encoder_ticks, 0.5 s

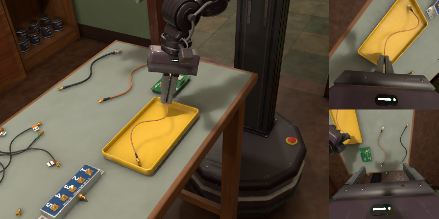R joints 78 44 -93 99 -80 -11 145, 461 -187 247, 0 0 -100, 0 -100 0, 110. L joints 24 -9 -24 51 -4 -61 66, 568 0 58, 23 -11 -97, 58 -78 23, 4. Torso joints 933. Camera 1187 408 599, -65 -44 -61, -51 86 -7
2931,2543,994,3173,1135,1927,3695,110,2317,1949,1777,2625,2004,1358,2802,4,933

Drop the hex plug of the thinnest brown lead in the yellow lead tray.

2931,2543,994,3173,1136,1927,3695,110,2354,1945,1755,2508,1984,1445,2840,0,933
